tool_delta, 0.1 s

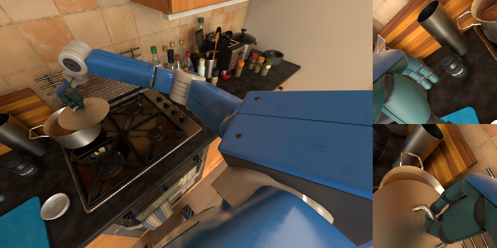R -411 392 408, 1 100 0, -99 1 17, 0, tips 15 44 123, 21 59 124, 4 48 125. L -510 398 112, -1 100 0, 83 1 -56, 72, tips 15 -3 125, 21 -91 125, 4 -90 125. Base. Camera 590, 0 77 64, 100 0 0

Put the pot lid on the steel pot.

R514550502499499502500t498503499i500499499m501496498 L500500500t500500500i499500500m500500500 B500500500
